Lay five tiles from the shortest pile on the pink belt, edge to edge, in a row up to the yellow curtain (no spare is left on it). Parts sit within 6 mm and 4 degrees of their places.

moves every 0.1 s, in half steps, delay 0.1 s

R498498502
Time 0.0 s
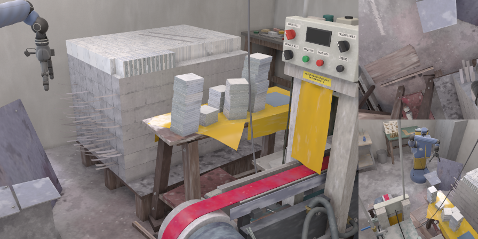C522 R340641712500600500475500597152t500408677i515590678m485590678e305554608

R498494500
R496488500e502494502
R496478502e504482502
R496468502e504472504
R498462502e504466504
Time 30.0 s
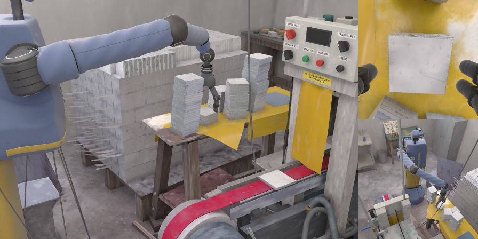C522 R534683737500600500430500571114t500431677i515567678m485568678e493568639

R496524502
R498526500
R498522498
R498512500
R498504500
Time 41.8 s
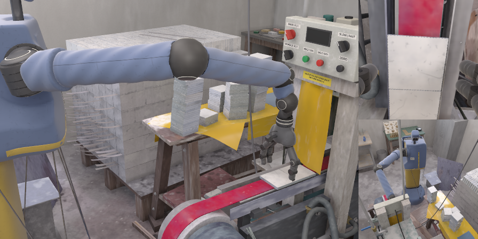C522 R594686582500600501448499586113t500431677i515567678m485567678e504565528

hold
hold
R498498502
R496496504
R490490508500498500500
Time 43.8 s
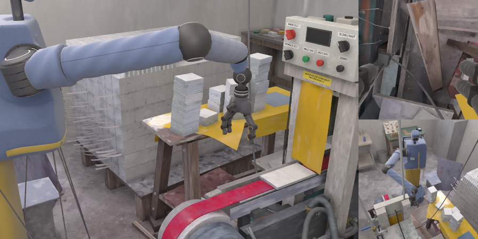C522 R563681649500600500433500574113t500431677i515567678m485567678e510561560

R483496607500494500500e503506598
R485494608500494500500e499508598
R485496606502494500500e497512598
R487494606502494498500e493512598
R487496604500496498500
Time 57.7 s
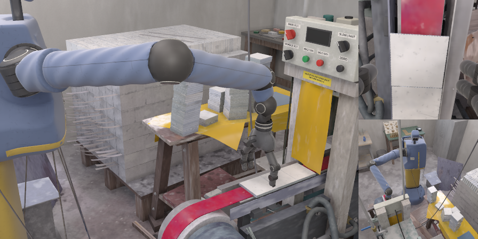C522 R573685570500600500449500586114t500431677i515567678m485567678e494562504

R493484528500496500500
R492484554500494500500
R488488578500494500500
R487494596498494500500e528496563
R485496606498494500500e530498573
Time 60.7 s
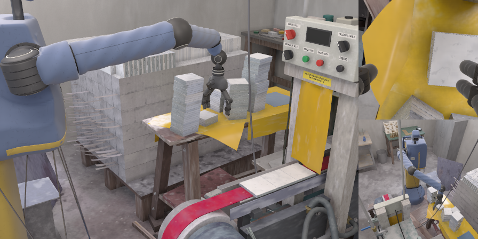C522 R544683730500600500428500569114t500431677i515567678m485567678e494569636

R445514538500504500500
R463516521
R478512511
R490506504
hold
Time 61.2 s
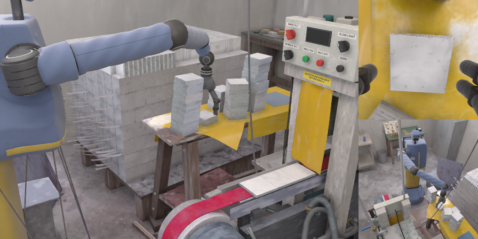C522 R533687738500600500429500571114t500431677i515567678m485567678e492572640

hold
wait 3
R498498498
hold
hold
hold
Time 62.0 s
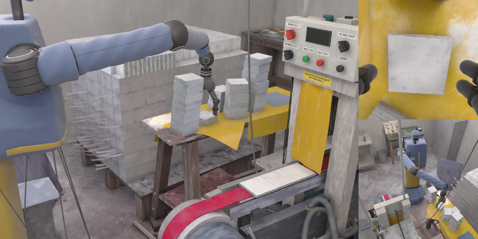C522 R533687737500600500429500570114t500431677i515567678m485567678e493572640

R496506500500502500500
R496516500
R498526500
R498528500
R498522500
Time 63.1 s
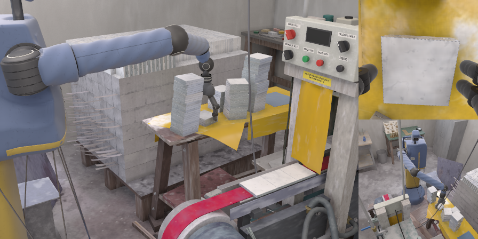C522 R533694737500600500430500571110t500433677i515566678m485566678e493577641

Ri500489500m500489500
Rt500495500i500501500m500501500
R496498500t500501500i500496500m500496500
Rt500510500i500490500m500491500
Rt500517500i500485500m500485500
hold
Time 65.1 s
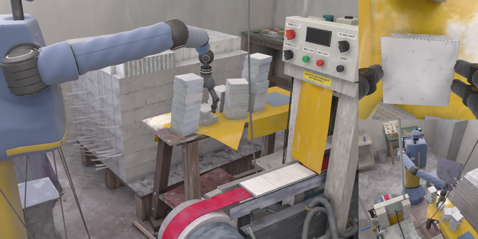C522 R533683737500600500430500571094t500441676i515558678m485558678e493570639

R498488500
hold
hold
hold
R506492494
R520488487500496500500
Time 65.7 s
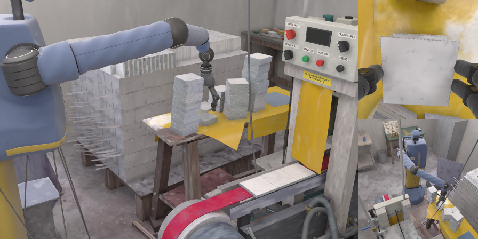C522 R533681737500600500430500571094t500441676i515558678m485558678e493569639

R541490473500494500500
R559494456500494500500
R566500438500494500500e517500465
R562504422e525498449
R547502409500498498500e534498427
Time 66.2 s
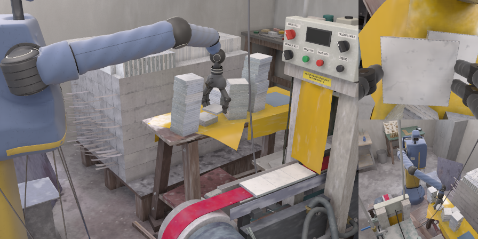C522 R549682723500600500426500567094t500441676i515558678m485557678e497568630

R531500401500500498500e537496413
R517498397500504500500e535492405
R509500396500506500500e531492403
R503500396500506500500
R501498396500506500500
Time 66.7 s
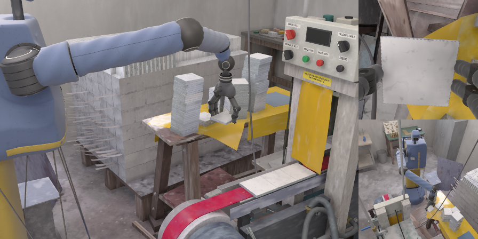C522 R554683694501600501428500570094t500441676i515557678m485557678e507564601

R499496396498506502500
R495498396498508502500e511494408
R493498396500508500500
R491496394500508500500
R491498394498508502500
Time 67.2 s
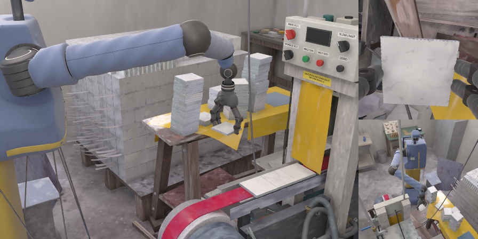C522 R553683665501600501433500574094t500441676i515557678m485557678e510562570

R491498396498508502500e497500412
R489498398498508502500e493496410
R489496396500506500500e489496408
R487496396500506500500
R487496396498508502500
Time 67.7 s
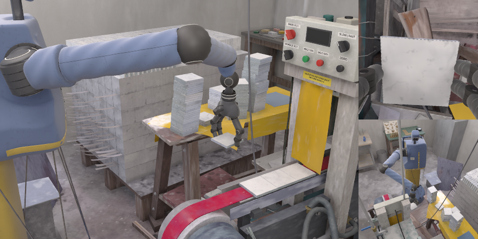C522 R550684636501600501439500579094t500441676i515557678m485557678e507560542

R489498396498508502500
R489498396500506502500e475504409
R489496394502504502500e469502405
R489494396502504502500e467508409
R489498396502506504500e463510409
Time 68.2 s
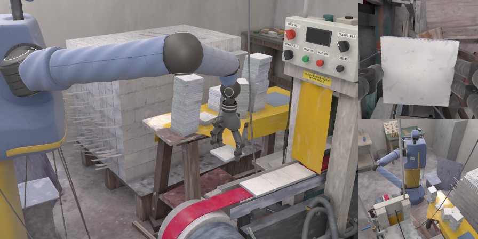C522 R547684606499600502443498582094t500441676i515557678m485557678e499561515

R489498396504506504500e459512409
R489498394504504504500e455514409
R487498394504504504500e454516415
R487498394e452518419
R489498396502502502500e450516423
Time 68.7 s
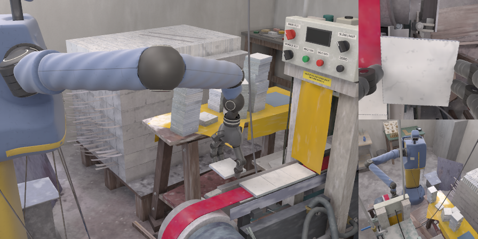C522 R544685577497600506447493584094t500441676i515557678m485557678e486564490

R489498400502502502500e450514429
R489500404502502502500e452514437
R490504420500502502500
R490508440
R495510462
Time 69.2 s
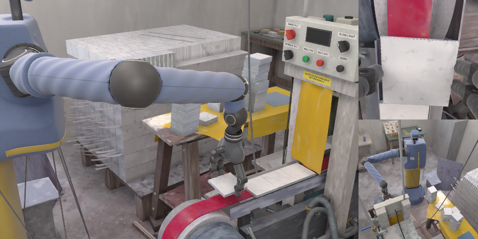C522 R542687553495599509448490585094t500441676i515557678m485557678e473568474

R495508478
hold
hold
R498494502
hold
hold
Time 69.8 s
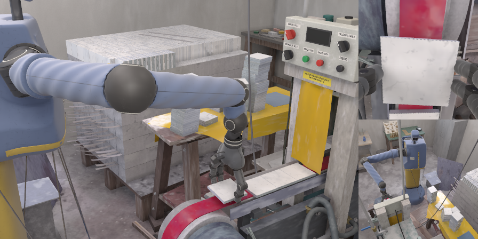C522 R542689550495600508448490585094t500441676i515557678m485557678e472569472

hold
hold
R498494504
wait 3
R502502504
R508512510
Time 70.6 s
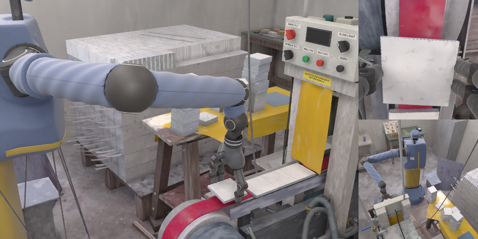C522 R542689551495600508448490585094t500441676i515557678m485557678e473569473

R516520516
R523522519
R525516519e525504527
R523510517e521502523
R518500515e517502520
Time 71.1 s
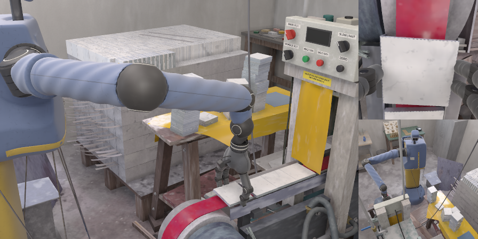C522 R549695555494600508448490585094t500441676i515557678m485557678e479570480

R514496514e515500518
R510496508
R504498504
hold
R498496502
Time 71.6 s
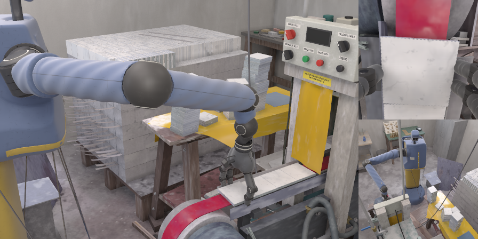C522 R551696556495600508448491585094t500441676i515557678m485557678e481570482

hold
R498496502502500500500
hold
Rt500515500i500488500m500488500
Rt500505500i500496500m500496500
R498494502t500499500i500501500m500501500
R498490502498500500500t500498500i500502500m500502500
R498486502498500498500t500497500i500503500m500503500
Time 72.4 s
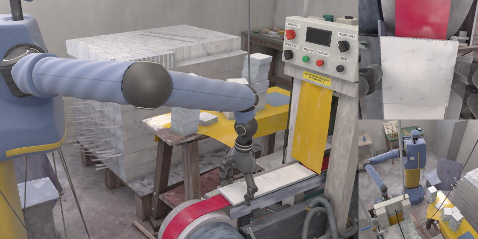C522 R551696557495600508448490585097t500439677i515559678m485559678e481570482

R496478502496500496500t500496500i500505500m500505500
R496470502494500496500t500492500i500508500m500508500
R496460504492500496500t500494500i500507500m500507500
R496458504492500496500
R498466504494500496500
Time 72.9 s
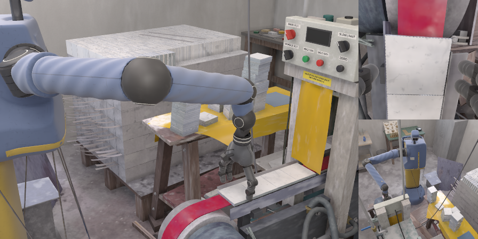C522 R551688557498600503448496585113t500431677i515566678m485566678e480566482

R498478502494500498500
hold
hold
R496496500
hold
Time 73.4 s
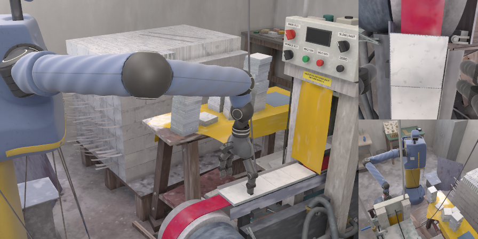C522 R551685557500600500448500585114t500431677i515567678m485567678e481564483

hold
hold
R498492512
R499486526500498498500
R500486554500496498500e523486535
R498490580500494500500
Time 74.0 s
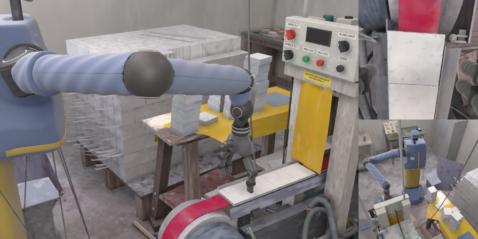C522 R552683561500600500447500585114t500431677i515567678m485567678e483562487

R499494600500494500500
R501496608500496500500
R501498610500494500500e546498579
R499496610500494500500e542494581
R499496608502494500500e540500583
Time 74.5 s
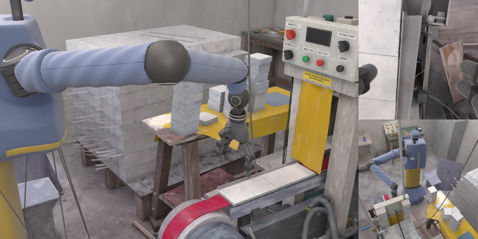C522 R552683589500600500443500582114t500431677i515567678m485567678e496560508

R499498608502494500500e536502581
R499498610502494500500
R499496610500494498500
R499498610500494498500
R499498610502494500500e527506593
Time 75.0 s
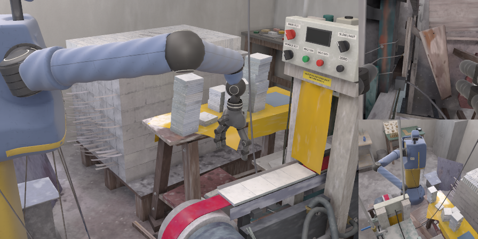C522 R553683619500600500438500579114t500431677i515567678m485567678e505560533

R499498608502494500500e523504595
R499496608500494498500e519508595
R499498608500494498500e517514600
R499498610502494500500e513514600
R499498610502494500500e509514602
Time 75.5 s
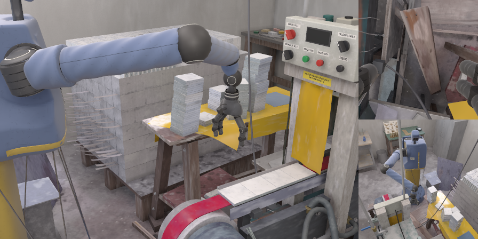C522 R554683649500600500434500575114t500431677i515567678m485567678e510561560

R499498608500494498500e503510602
R499498608500494498500e499512606
R499498608502494498500e497518606
R499500610502494498500e491516606
R497500608
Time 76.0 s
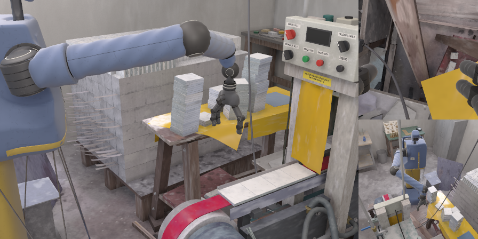C522 R555683679499600500430500571114t500431677i515567678m485567678e509564590

R495498608500496498500
R493496608500496498500
R485498608
R479500607502498498500
R469500605
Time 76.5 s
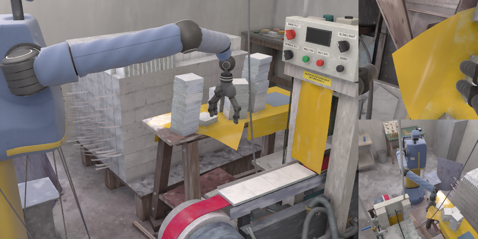C522 R554684709499600500427500569114t500431677i515567678m485567678e502569620

R455500597e459516599
R438506586500502498500
R430508572500504498500
R435514552500504500500
R447516536500504500500
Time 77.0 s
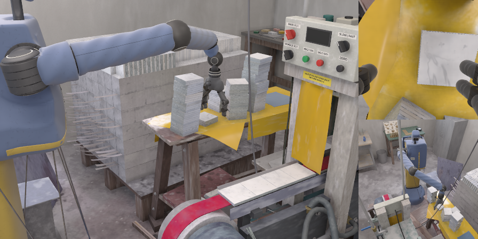C522 R540686733500600500428500570114t500431677i515567678m485567678e494572638

R463514523502504500500
R478510513
R490504504
hold
hold
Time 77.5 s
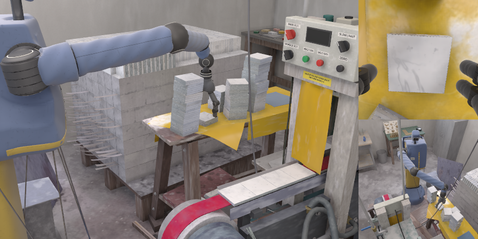C522 R533689738500600500430500571114t500431677i515567678m485567678e493574640

hold
hold
hold
R498500496
hold
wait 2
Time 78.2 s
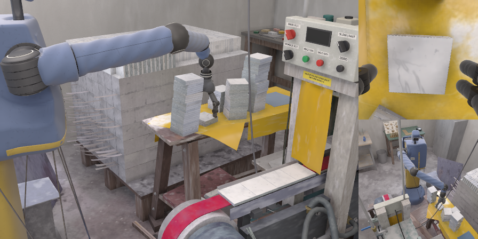C522 R533689737500600500430500571114t500431677i515567678m485567678e493574639

R498506500
R498516500
R496524500
R496528500500498500500
R498522500
R498512500
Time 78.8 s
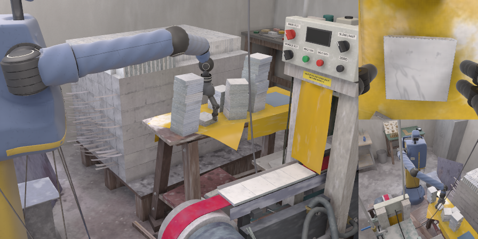C522 R533696737500600500429500571114t500431677i515567678m485567678e493579640

hold
hold
hold
Rt500512500i500492500m500492500
Rt500515500i500488500m500488500
Ri500488500m500488500
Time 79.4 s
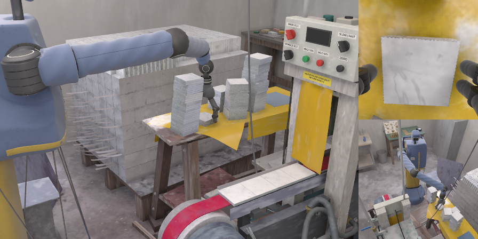C522 R533697737500600500429500571104t500437677i515564678m485564678e493579640

Rt500498500i500501500m500501500
Rt500501500i500496500m500496500
Rt500509500i500490500m500490500
Rt500517500i500485500m500485500
Ri500487500m500487500
Rt500520498i500483499m500484499
Rm500483499
hold
Rt500520499
hold
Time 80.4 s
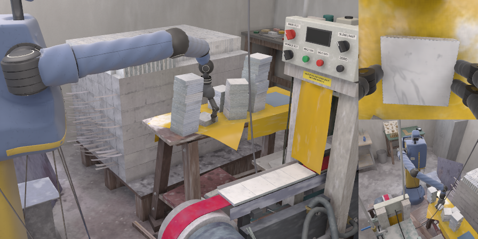C522 R533697737500600500429500571094t500441676i515558678m485557678e493579640

R498496500
R498492500
R498482500
R498472500
R496462500
R496452498
R498452498
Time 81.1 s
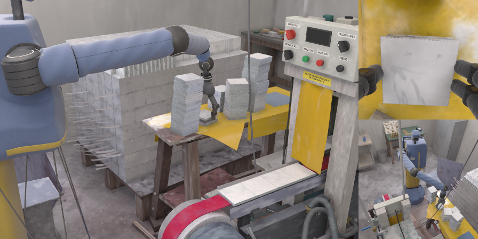C522 R533691738500600501429500571094t500441676i515557678m485557678e494574639

R498462500
R498476500
R498488500e492494514
Re492498514
hold
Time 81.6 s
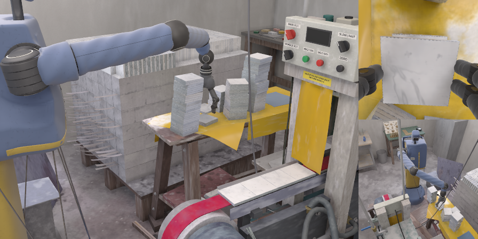C522 R533684737500600500429500571094t500441676i515557678m485557678e493571639

hold
R508490494
R520486487500498500500
R541488471500496500500
R557494454500496500500
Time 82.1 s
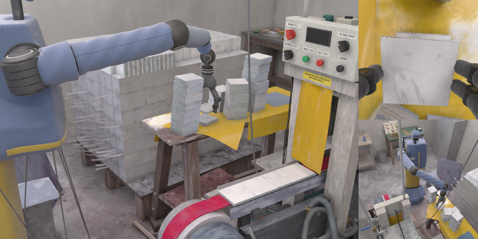C522 R536683735500600500429500570094t500441676i515557678m485557678e494570637

R566498436500496498500
R564500420e525500453
R549500407e532494431
R533498399500502500500e536492415
R517496395500504500500e535494405
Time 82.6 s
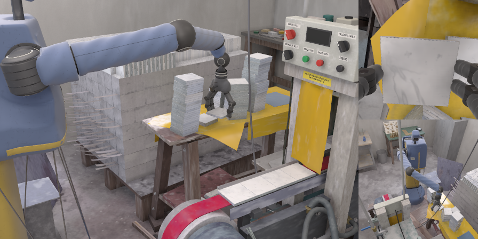C522 R552684714500600500427500568094t500441676i515557678m485557678e502568618

R505496394500506500500e531490401
R499496392
R493496394498504500500
R489498394498506502500
R489496396498506502500
